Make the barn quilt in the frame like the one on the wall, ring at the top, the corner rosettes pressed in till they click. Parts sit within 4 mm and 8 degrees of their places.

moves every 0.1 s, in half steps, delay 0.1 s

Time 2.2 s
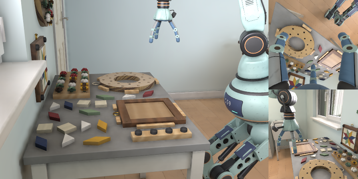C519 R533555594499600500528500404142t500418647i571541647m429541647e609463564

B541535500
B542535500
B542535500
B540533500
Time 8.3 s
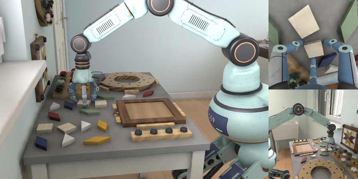C519 R448612523500600500425500433068t500458647i536521647m464521647e525509521

Ri495497500m505497500
Rt500506500i495497500m505497500
Rt500504499i497498499m503498499
Rt500506498i494496498m506496498
Rt500505498
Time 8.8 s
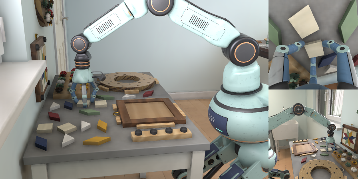C519 R448612523500600500425500433056t500464647i531518647m469518647e525509521

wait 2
R500492500
R501482498
R506466500500496500500
R515454498500492500500
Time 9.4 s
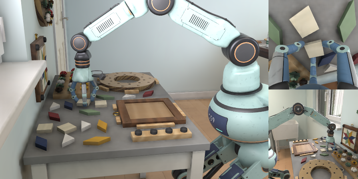C519 R448610523500600500426500433055t500464647i531517647m469518647e526506521

R541450496500492500500
R565452493500492500500
R581464489500492500500
R588480487500492497500
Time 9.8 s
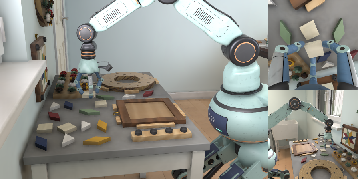C519 R459599522499600500430499429055t500464647i531517647m469518647e537492520

R593490488500492497500
R594496489500492500500
R594500489500492500500
R590504488500490497500
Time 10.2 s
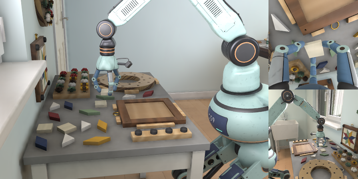C519 R479598519499600500434499424055t500464647i531517647m469518647e549480518

R584510489500490497500
R572514491500492497500
R551518494500492497500
R530520497500492500500
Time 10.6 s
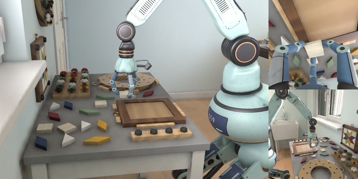C519 R496600517500600500440500420055t500464647i531517647m469518647e557475517

R514512499
R506504500
hold
hold
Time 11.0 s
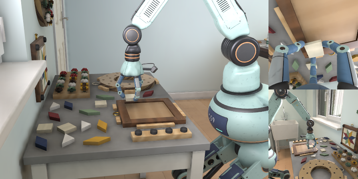C519 R499602517500600500442500418055t500464647i531517647m469518647e557474517

R498506499
R501514498500498500500
R503518500
R503520500499500502500
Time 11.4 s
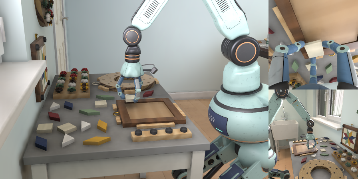C519 R499604517500600500443500418055t500464647i531517647m469518647e555475517

R501518498
R501514498
R499510502
hold
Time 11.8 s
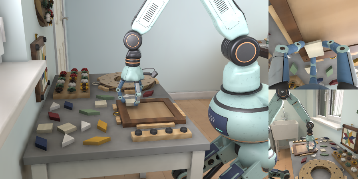C519 R500608516499600499443499418055t500464647i531517647m469518647e553477517

R497502503
R499500502t500503499i496498499m504497499
Rt500501500i499499500m501499500
Rt500499500i501501500m499501500
Rt500497500i503502500m497502500
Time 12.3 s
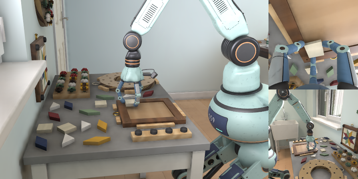C519 R499608517499600499443499418056t500463647i531518647m469518647e553477517

Rt500497500
hold
hold
hold
R500492500
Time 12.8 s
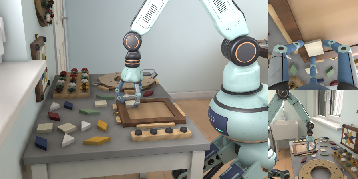C519 R499608517499600499443499418062t500460647i534519647m466519647e553477517

R497480500t500498500i503502500m497502500
R487466502500510500500
R472458505500522500500t500498500m498501500
R441462510500528500500
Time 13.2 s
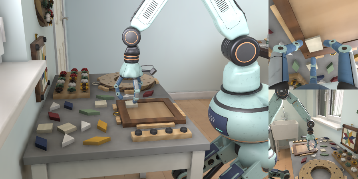C519 R496601517499600499436499423067t500459647i536521647m464521647e556475517

R413474514501528498500
R400490517501528498500
R400504517500526500500
R412520516500526500500
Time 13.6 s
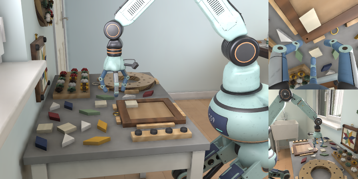C519 R476598521500600500421500438068t500458647i536521647m464521647e545483519

R424534514500528500500
R451540508500528500500
R479536503502526501500
R494520500
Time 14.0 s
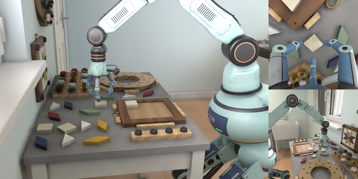C519 R465606523501600500410501456068t500458647i536521647m464521647e535493520

R500508500500504503500
hold
R500500500
hold
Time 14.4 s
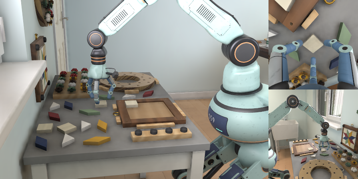C519 R464607523500600500410500457068t500458647i536521647m464521647e535494520

R500506500
R500512500
R500522500
R500528500
R500520500
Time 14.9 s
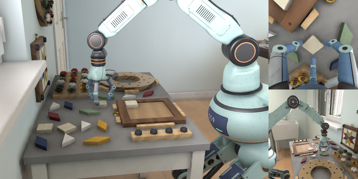C519 R464611523500600500410500457068t500458647i536521647m464521647e533496520

hold
hold
Rt500505500i495497500m504497500
Ri491495500
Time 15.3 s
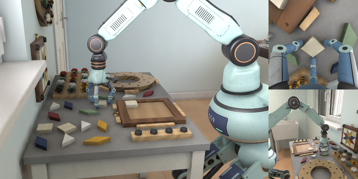C519 R464612523500600500410500457067t500459647i536521647m464520647e533496520

Rt500505500i494497500m505498500
Rt500505500i495497500m505498500
Rt500505500i499500500m502500500
Rt500502499i496498499m503498499
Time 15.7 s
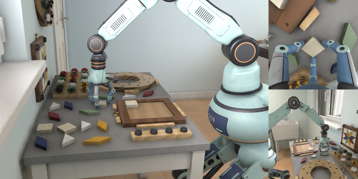C519 R464612523500600500410500457056t500464647i531518647m468519647e533496520

Rt500504499i493496498m506496498
hold
Rt500504499
hold
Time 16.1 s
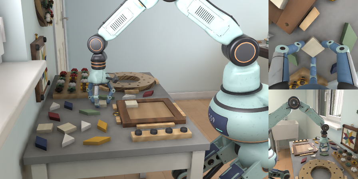C519 R464612523500600500410500457055t500464647i530517647m468518646e533496520

hold
R500492500
R502480501
R507464498
R518454492
R540452482
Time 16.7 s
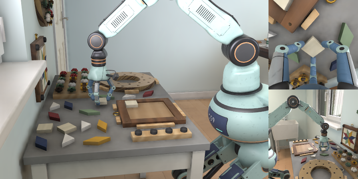C519 R465607522500600500410500457055t500464647i530517647m468518646e537491520

R562454472
R577466464
R587480459
R589490459500500497500
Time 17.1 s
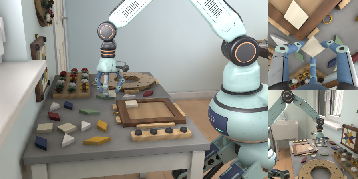C519 R480598516499600500410499457055t500464647i530517647m468518646e550480516

R588496460
R589498459
R588500460t500504499i499500500m504495499
R589500459
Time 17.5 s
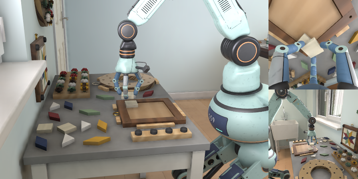C519 R499597507500600500410500457051t500464647i526515646m470519646e562472514

R588500460
R589504459
R588508460
R578512465i500499500m503494499
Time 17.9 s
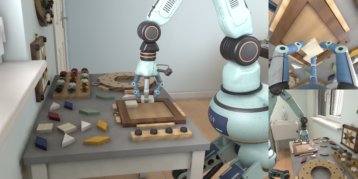C519 R519598498500600500410500457051t500464647i526516646m470518646e572467513

R567518469
R547524477
R527526487i498499499
R512516495
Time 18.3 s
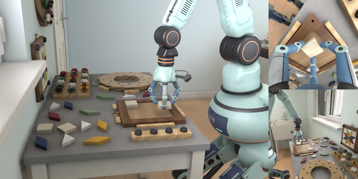C519 R532602492500600500410500457052t500464647i526515646m469517646e574466511

hold
hold
hold
R498506499500490500500
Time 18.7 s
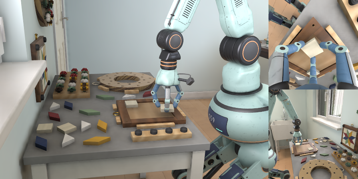C519 R533604491500600500410500457051t500464647i525515645m469517646e573467511

R500512497499480502500
R500512497499476502500
R500512497500478503500
R500514497502488501500
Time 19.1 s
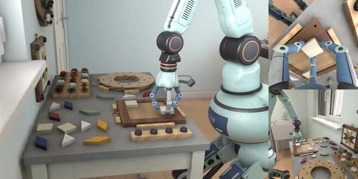C519 R533606491499600499418499443051t500464647i525515645m469517646e571468510

R501512498500496500500
R501508498
R504504498
Ri500499500m504496499
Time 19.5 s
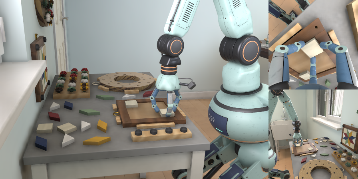C519 R533608490499600499419499442051t500464647i525515645m469517646e570468509

Rt500503499m503497499
Rt500501500i500499500m501499500
Rt500499500i501501500m499500500
Rt500497500i503502500m497501500
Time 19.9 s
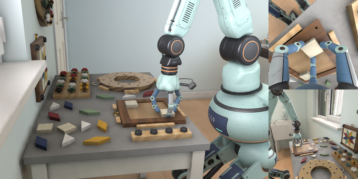C519 R533608490499600499419499442052t500463647i526514645m468518647e570468509

Rt500496500i503503500m496502500
Ri503502500
Rt500499500i505503500m499501500
Ri505503501
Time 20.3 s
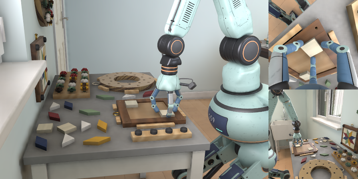C519 R533608490499600499419499442060t500460647i529517646m465519647e570468509

hold
Ri503501501
hold
hold
R500492500
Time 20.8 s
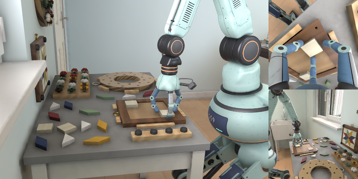C519 R533608490499600499419499442063t500460647i534519647m465520647e570468509

R498480499500502500500t500498500i503502500m498501500
R486468495500512500500
R467462489500524500500
R438466483500528500500
